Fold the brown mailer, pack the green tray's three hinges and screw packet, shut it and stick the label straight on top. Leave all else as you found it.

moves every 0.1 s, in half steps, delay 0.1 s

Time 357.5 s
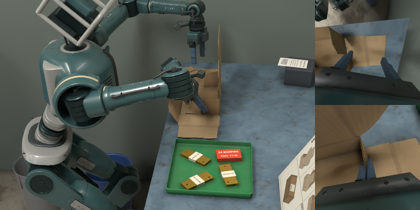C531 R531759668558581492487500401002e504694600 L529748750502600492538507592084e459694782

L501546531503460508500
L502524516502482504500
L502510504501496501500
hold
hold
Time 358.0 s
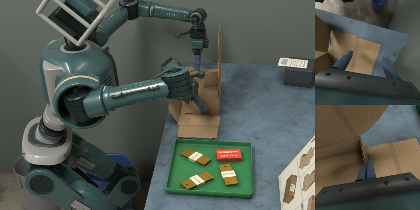C531 R531759668558581492487500401002e504694600 L529756756499600494513506599084e459698783

hold
L501522499500500500500
L501542499
L500544497
L501532493
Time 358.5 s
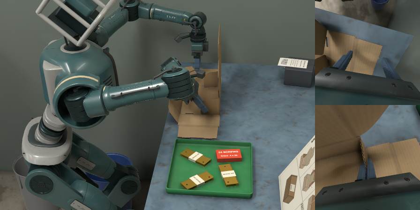C531 R531759668558581492487500401002e504694600 L529761756499600494513506599084e459699783

L501518487
L500506483
L500496483
L500484486
L500466483
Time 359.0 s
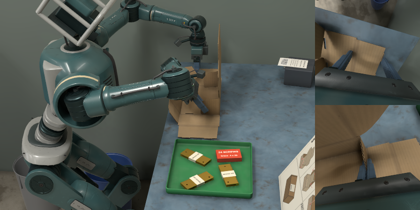C531 R531759668558581492487500401002e504694600 L529763754500600496512504599086e459700782

L500454480
L501446473
L501446467
L499452463
L498460459e507476490
